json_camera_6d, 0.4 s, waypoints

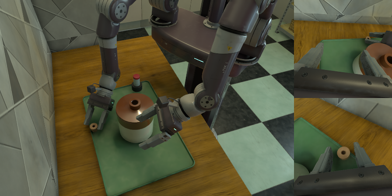R -219 108 902, -31 95 -10, -93 -27 25, 54. L -13 104 690, -79 49 38, -12 -72 68, 94. Base. Camera 779, 0 -68 -73
{"right": {"position": [-0.219, 0.108, 0.902], "rotation": [-0.213, -0.171, -0.962, -0.928, -0.273, 0.254], "gripper": 0.054}, "left": {"position": [-0.013, 0.104, 0.690], "rotation": [-0.604, -0.490, -0.628, -0.119, -0.724, 0.679], "gripper": 0.094}, "base": [0.000, 0.000, 0.000]}

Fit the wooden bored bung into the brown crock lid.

{"right": {"position": [-0.219, 0.108, 0.902], "rotation": [-0.213, -0.170, -0.962, -0.928, -0.273, 0.254], "gripper": 0.019}, "left": {"position": [-0.013, 0.104, 0.690], "rotation": [-0.604, -0.490, -0.628, -0.119, -0.724, 0.679], "gripper": 0.094}, "base": [0.000, 0.000, 0.000]}
